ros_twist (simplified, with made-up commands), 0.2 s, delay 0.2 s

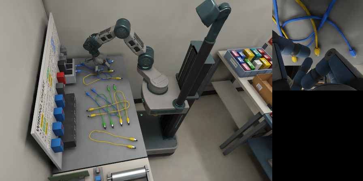R 434 -252 869, -40 -3 -91, -59 -75 29, 43, tips 0 -31 128, -24 0 98, 0 31 157, -30 0 157. Base. Camera 415 835 1916, -15 -62 -77, -99 12 10

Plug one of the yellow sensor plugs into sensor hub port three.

twist: {linear: {x: -0.013, y: -0.003, z: -0.048}, angular: {x: 0.00, y: 0.00, z: 0.00}}
gripper: {position: 0.043}
thumb: {thumb_x: 0.000, thumb_y: 0.000, thumb_z: 0.000}
index: {index_x: 0.000, index_y: 0.000, index_z: 0.000}
middle: {middle_x: 0.000, middle_y: 0.000, middle_z: 0.000}
ring: {ring_x: 0.000, ring_y: 0.000, ring_z: 0.000}
cmd_vel: {linear: {x: 0.000, y: 0.000}, angular: {z: 0.00}}
